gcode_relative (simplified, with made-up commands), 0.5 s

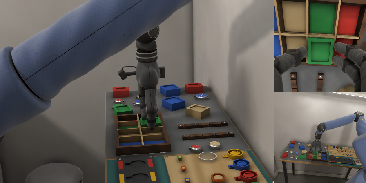R 648 -95 46, 2 1 -100, 57 82 3, 55, tips 0 -39 176, 15 38 178, -15 38 178. Base. Camera -156 -1076 550, 58 75 -32, 78 -62 -5

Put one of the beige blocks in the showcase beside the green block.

G91 G1 X19.1 Y-0.9 Z25.4 A-0.2 B0.4 C4.5 S67.5
M100 (thumb) 0.0 -7.3 0.0
M100 (index) 0.0 6.7 0.0
M100 (middle) 0.0 6.7 0.0
